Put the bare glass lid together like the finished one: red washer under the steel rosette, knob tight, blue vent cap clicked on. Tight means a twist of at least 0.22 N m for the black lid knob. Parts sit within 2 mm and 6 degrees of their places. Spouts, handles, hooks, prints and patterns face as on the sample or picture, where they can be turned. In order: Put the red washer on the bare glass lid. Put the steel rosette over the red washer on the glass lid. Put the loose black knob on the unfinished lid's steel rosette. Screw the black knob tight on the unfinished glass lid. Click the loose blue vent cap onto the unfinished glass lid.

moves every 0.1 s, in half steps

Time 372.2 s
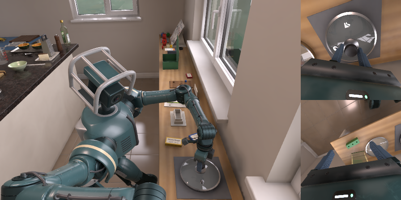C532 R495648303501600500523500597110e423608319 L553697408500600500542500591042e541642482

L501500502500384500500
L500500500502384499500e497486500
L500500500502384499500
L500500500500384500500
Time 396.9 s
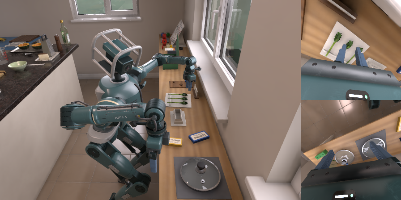C532 R501648379501600500522500597110e428608394 L566689581501600500528500404029e513650629

L513502610501476502500
L512504611501476502500
L510504609502476499500
L510502609502478499500
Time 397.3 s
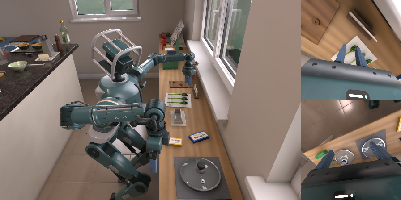C532 R501648379501600500522500597110e428608394 L569690604500600500544500410029e504652635

L510502609500478500500
L512502611500476500500
L512502611502476499500
L510502609502476499500
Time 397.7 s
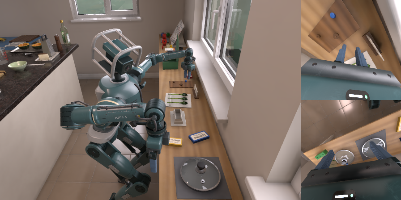C532 R501648379501600500522500597110e428608394 L571690627500600500559499419029e499653637

L512504608503476500500
L512510605501476502500
L509530592500478500500
Re500500500 L507550573502480499500e506498498
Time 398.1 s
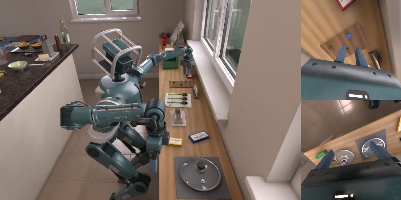C532 R501648379501600500522500597110e428608394 L573694648500600499572500430029e500653636

L505558542502486499500
L504548515502494499500
L500530503
L500510500
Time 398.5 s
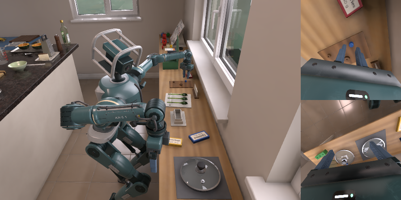C532 R501648379501600500522500597110e428608394 L574703651500600500575500433029e501654636

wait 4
L502500499
hold
hold
hold
